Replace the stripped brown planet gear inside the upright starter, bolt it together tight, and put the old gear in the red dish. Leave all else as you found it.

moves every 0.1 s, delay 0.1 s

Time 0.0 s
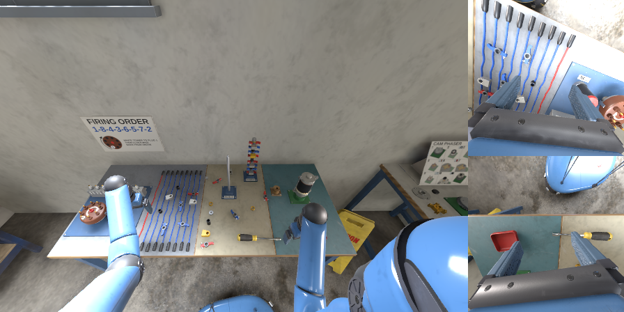C545 R567693317500600500402500481094e547658242 L384693346500600500402500481094e421644275

hold
B501501496
B503502486
B505504472
B507507459
B510509448
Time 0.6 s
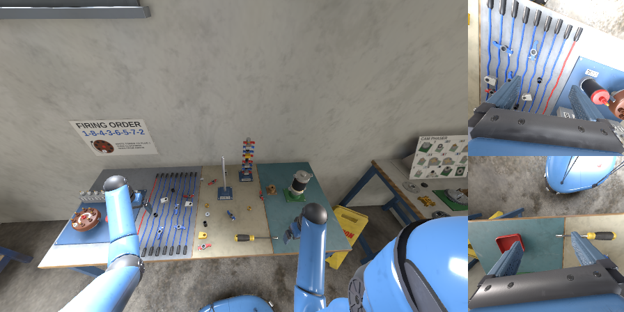C545 R567693317500600500402500481094e547658243 L384693346500600500402500481094e421644274

B512510439
B513510433
B514511429
B514511427
B514510428
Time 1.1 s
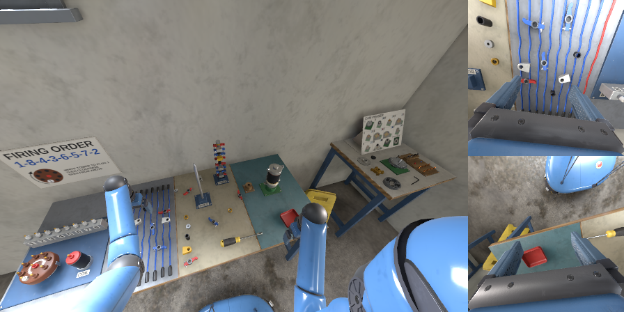C545 R567693317500600500402500481094e547658243 L384694346500600500402500481094e420644273

B513510433
B512509440
B510508448
B507506460
B504505472
